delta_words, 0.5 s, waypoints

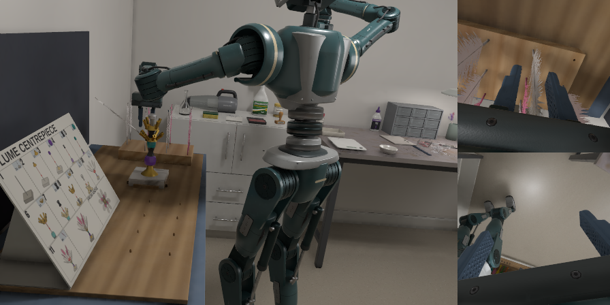R 416 46 1849, 0 100 0, 74 0 67, 110. L -283 385 1496, 0 100 0, -100 0 -4, 32. Base. Camera 548, 3 30 95, 99 -11 0

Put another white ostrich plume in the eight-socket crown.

L right 0 close 31 B500500500
